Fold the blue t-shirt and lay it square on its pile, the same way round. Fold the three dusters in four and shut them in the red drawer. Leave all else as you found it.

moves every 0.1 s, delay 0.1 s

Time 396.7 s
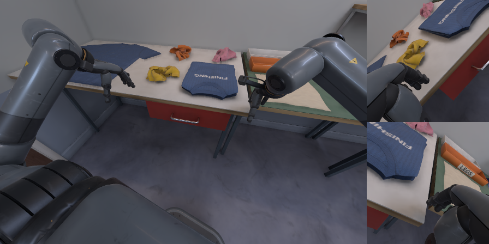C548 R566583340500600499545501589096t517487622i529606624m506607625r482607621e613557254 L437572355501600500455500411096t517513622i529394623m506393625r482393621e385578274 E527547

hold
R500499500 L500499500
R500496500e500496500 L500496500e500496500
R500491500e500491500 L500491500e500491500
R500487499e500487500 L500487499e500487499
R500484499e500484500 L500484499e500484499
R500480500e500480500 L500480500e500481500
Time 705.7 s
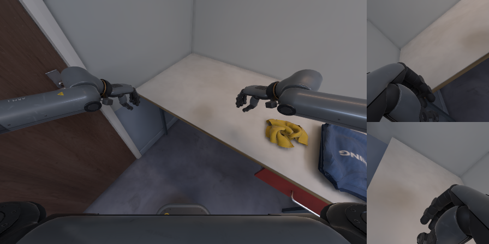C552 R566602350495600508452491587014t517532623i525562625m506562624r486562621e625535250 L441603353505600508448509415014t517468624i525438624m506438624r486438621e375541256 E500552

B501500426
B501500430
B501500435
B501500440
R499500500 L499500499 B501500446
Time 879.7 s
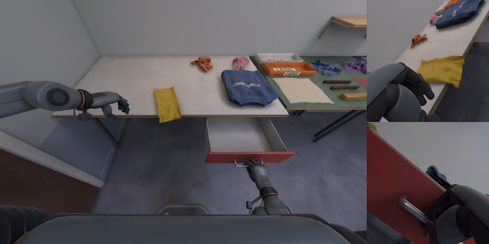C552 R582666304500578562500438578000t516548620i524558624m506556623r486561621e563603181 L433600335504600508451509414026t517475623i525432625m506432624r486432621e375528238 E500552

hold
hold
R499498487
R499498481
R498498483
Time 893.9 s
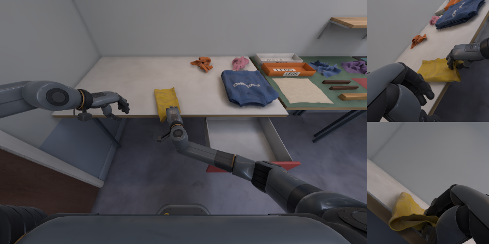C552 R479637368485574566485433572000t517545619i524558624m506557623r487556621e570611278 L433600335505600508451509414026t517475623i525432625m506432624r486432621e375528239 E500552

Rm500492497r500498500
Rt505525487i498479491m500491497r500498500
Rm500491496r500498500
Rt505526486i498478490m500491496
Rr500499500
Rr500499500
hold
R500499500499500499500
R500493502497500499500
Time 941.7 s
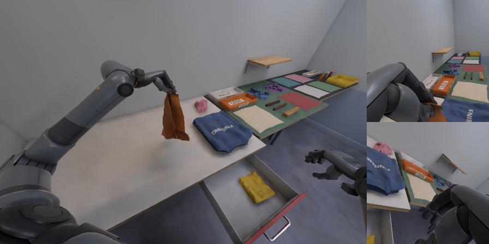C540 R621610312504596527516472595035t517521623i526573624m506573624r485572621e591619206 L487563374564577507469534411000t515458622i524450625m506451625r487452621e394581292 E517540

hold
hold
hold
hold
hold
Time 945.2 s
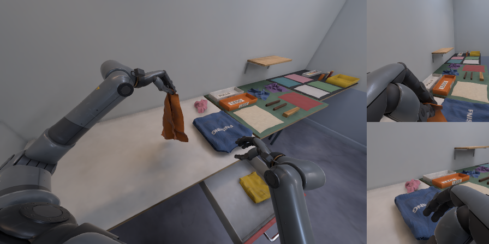C540 R556612334443572538540483590050t516513623i527579624m506580624r484580621e569628217 L487563374564577507469534411000t515458622i524450625m506451625r487452621e394581292 E517540

R467506507502503513500e496501493
R468507506502504512500e491502493 L500500500
R469507506502505512500e491501494
R470507507502505512500e493501494
R471508506503505513500e493501495
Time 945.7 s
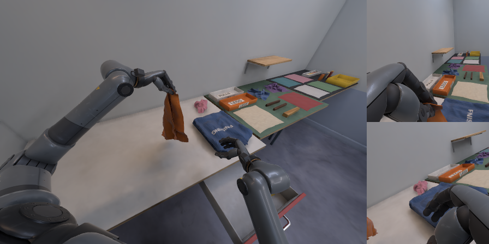C540 R538615338431556545549491587050t516513623i527579624m506580624r484580621e566629214 L487563374564577507469534411000t515458622i524450625m506451625r487452621e394581292 E517540

R472509506502505513500e492501495
R473509505502505512500e490501497
R475508505502504511500e488501497
R484505503502503507500e492501498
R494501501501501503500e497500499
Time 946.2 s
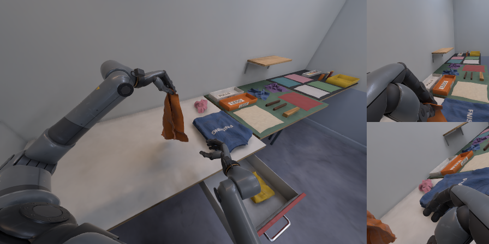C540 R524618341425539553557499582050t516513623i527579624m506580624r484580621e561629212 L487563374564577507469534411000t515458622i524450625m506451625r487452621e394581292 E517540

hold
hold
hold
hold
R501500499
hold
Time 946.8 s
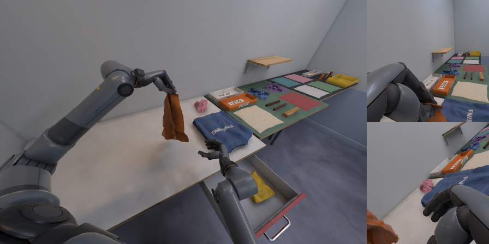C540 R523618341424537554558500582050t516513623i527579624m506580624r484580621e560629211 L487563374564577507469534411000t515458622i524450625m506451625r487452621e394581292 E517540

hold
hold
R500501500
hold
R492499504500499501500t501505500i500495500m500495500r500495500e502500506
R477497511501497502500e505500517
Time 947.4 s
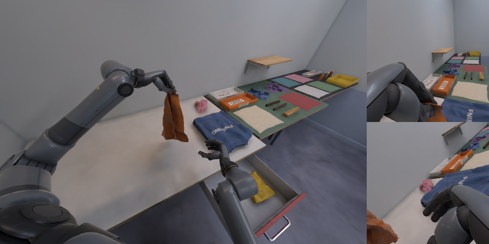C540 R523619341424537554558500582050t516513623i527579624m506580624r484580621e560629211 L487563374564577507469534411000t515458622i524450625m506451625r487452621e394581292 E517540

R468497516503496503500i500499500m500499500e509500525
R469498517503496504500t501514498i500494499m500498499e511499526
R473499515502496503500t500501500i500499500m500499500e508498524
R476499513501497502500t500508499i500494500m500496500e503497523
R480500511t499494501i500502501m500500501e500498520
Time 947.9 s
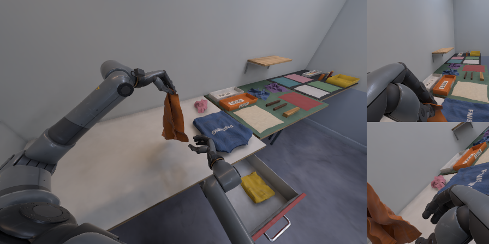C540 R509617348419532550552500585033t517524622i526573624m506575624r485575621e564628222 L487563374564577507469534411000t515458622i524450625m506451625r487452621e394581292 E517540

R484500509500499500500e500498516
R490500506e500498510
R496499503
hold
hold
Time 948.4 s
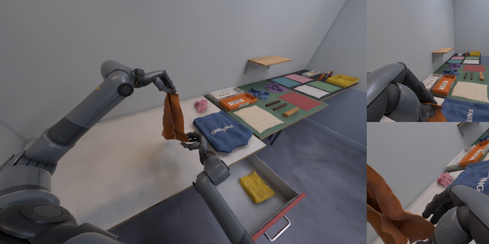C540 R502618352418531548551500586040t516519623i526575625m506575625r485575621e564628230 L487563374564577507469534411000t515458622i524450625m506451625r487452621e394581292 E517540

Rt500505501i499494500m500495500r500495500
hold
Rt500505500i499494500m500495500r500496500
Rt500506500i499494500m500495500r500496500
Rt500506500i499494500m500495500r500496500
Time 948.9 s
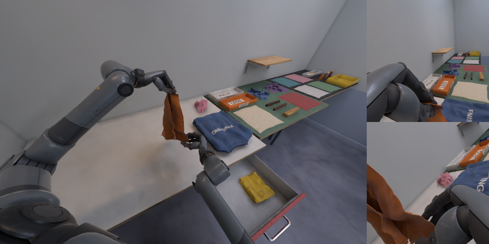C540 R502617353418531548551500586030t516523624i525569625m506570625r485571621e564628230 L487563374564577507469534411000t515458622i524450625m506451625r487452621e394581292 E517540

Ri499493500m500495500r500496500
Rt500506500i499493500m500494500r500496500
Rt500506500i499493500m500494500r500496500
Rt500506500i499493500m500494500r500496500
Rt500506499i499493499m500494499r500496500
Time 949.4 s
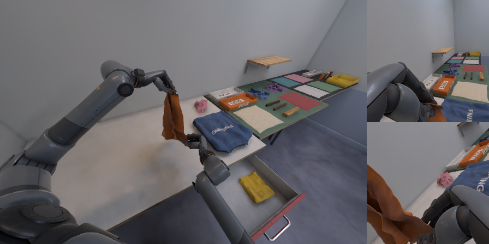C540 R502617353418531548551500586011t516532624i524558625m506561625r486564621e564628230 L487563374564577507469534411000t515458622i524450625m506451625r487452621e394581292 E517540

Rt500506500i499492499m500494500r500496500
Rt500505500i499494499m500495500r500496500
Rt500505500m500495500r500496500
Rt500508499m500494500r500496500
Rt501506499i500497499m500494500r500496500
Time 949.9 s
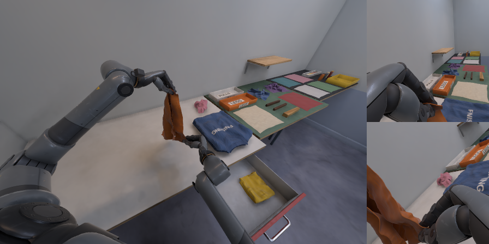C540 R502617353418531548551500586000t516537625i524552625m506553625r486558621e564628230 L487563374564577507469534411000t515458622i524450625m506451625r487452621e394581292 E517540

Rt502512496i499492497m500497498r501492500
Rt504528489i499483493m500493495r501492500
Rt506540480i498477489m500489493
Rt508542477i498476487m500488493
hold
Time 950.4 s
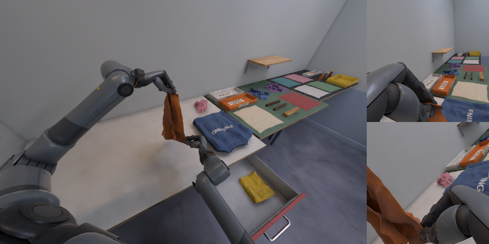C540 R502617353418531548551500586000t514540624i524549624m506551625r487549621e564628230 L487563374564577507469534411000t515458622i524450625m506451625r487452621e394581292 E517540

Ri498477488
Rt508540478
hold
hold
hold
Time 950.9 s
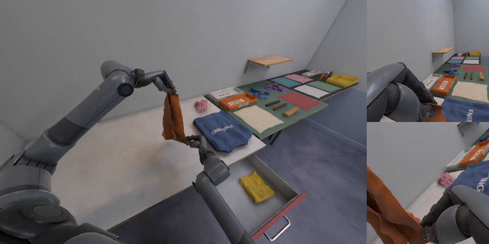C540 R502617353418531548551500586000t514541624i524548624m506552625r487548621e564628230 L487563374564577507469534411000t515458622i524450625m506451625r487452621e394581292 E517540

hold
R504494497499499497500e517497505 L500499501500501500500
R508489494499498494500e528494508 L499498503500503500500
R511487492498498492500 L500498503500503501500
R512486492498498492500 L500499503501503501500
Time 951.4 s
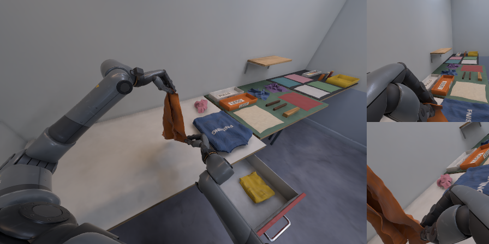C540 R504615351419536547549498587000t514541624i524549624m506552625r487548621e570626232 L487563375564577505466534412000t515458622i524450625m506451625r487452621e395581293 E517540

R513484491498497492500 L499500503501503500500
R513484491498498492500 L499500504500503500500
R515482491498498489500 L499501504499504500500
R517481491497498486500 L499504505499504500500
R518480490496498484500 L499508505499504501500
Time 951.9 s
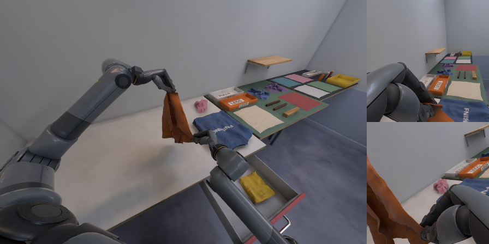C540 R512606346426552542545493589000t514541624i524549624m506552625r487548621e583621235 L487563377564577501461534414000t515458622i524450625m506451626r487452621e396580295 E517540

R519480489496498484500e527479516 L499511505499504501500
R518480490497498485500e525478516 L499513504499504501500
R517480491497498485500 L500514503498504501500
R515482492497499485500 L500514502499503502500
R513483494497500486500 L500514501500503502500
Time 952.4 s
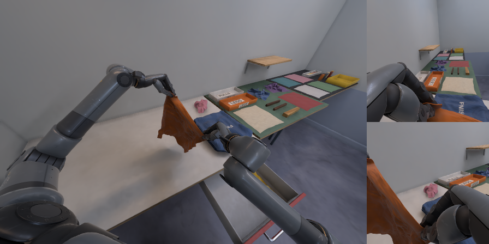C540 R523596340445575536539485591000t514542624i524549624m506552625r487548621e597609245 L486571379562579495454531417000t515458622i524450625m506451626r487452621e398582296 E517540

R512484495497500487500 L501516500499504502500
R511485495497500488500 L502516500499504502500
R510486495497500488500 L502517499500504503500
R509486495497500487500 L502519499500503503500
R508486496497500487500 L503520498499503503500
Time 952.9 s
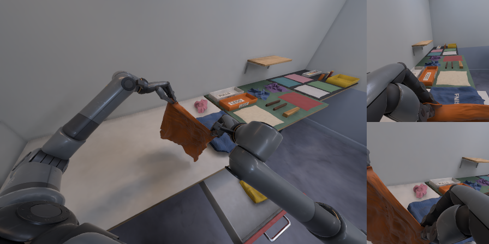C540 R529589338462587532536481592000t514542624i524549624m506552625r487548621e600602252 L487579378558581490447528420000t515458622i524450625m506451626r487452621e399584296 E517540

R507488498498499488500 L503519498499503502500
R505493499499500493500 L501511499500502502500
L500504500
hold
hold
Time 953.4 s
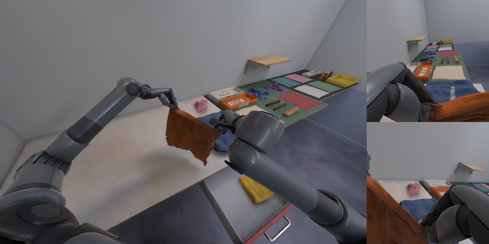C540 R532586337474592530533479592000t514542624i524549624m506553625r487548621e601596258 L489586377556582487444526421000t515458622i524450625m506451626r487452621e400585296 E517540

hold
hold
hold
hold
E493507
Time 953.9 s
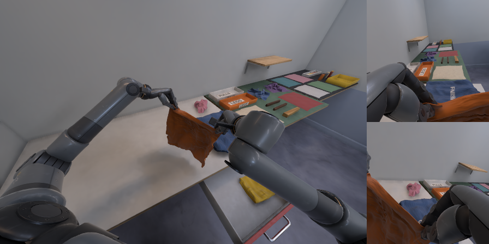C540 R532586337475592530533479592000t514542624i524549624m506553625r487548621e601596259 L489586377556582487444526421000t515458622i524450625m506451626r487452621e400586296 E517540

E478522
E465536
E465535
L498499501
hold
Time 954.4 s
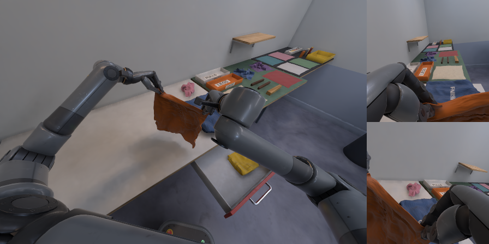C548 R516583342471592526520479596000t514542624i524549624m506553625r487548621e596593274 L468583376557582495455526414000t515458622i524450625m506451626r487452621e391583283 E509548

hold
hold
hold
hold
hold
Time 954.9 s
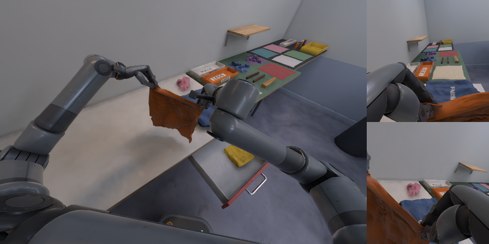C549 R515582342470592526519479596000t514542624i524549625m506553625r487548621e596592275 L466582376557582496456526414000t515458622i524450625m506451626r487452621e391582282 E509549

hold
hold
hold
hold
hold
R500509499501500500500 L499511501501501501500
